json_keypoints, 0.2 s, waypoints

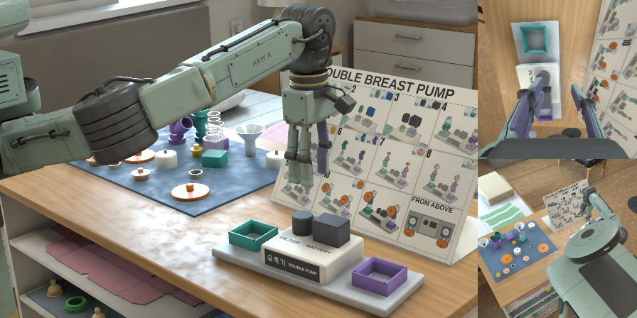R 575 -396 159, 0 -2 -100, 100 5 0, 50. Base. Camera -326 -1173 634, 64 68 -35, 71 -70 -5
{"arm": {"points": [574.5, -393.9, 278.6, 539.8, -397.7, 158.5, 610.0, -393.9, 158.7]}, "base": [0.0, 0.0, 0.000]}

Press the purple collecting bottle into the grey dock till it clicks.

{"arm": {"points": [598.6, -344.8, 280.2, 564.0, -346.6, 160.0, 634.3, -344.4, 160.3]}}
